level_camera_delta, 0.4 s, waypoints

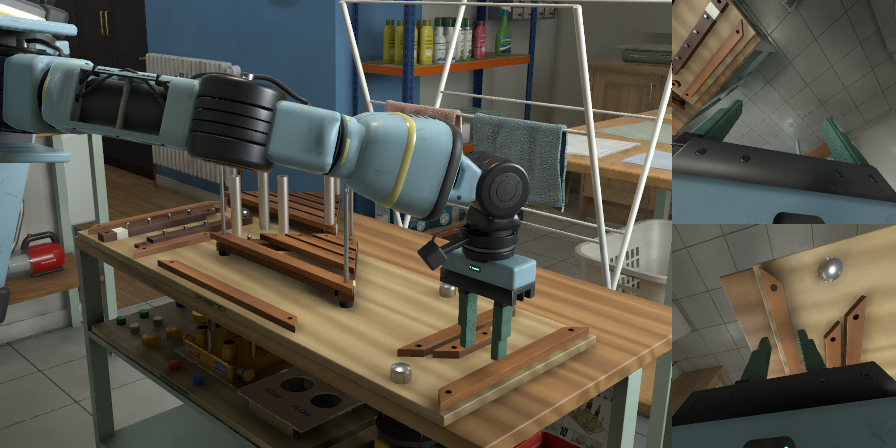R 185 437 921, 0 100 0, -67 0 75, 38. L -622 237 1707, 0 100 1, -98 0 20, 110. Base. Camera 510, 0 29 96, 100 0 0

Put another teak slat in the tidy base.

R499540500501500500500 L500500500 B500500500
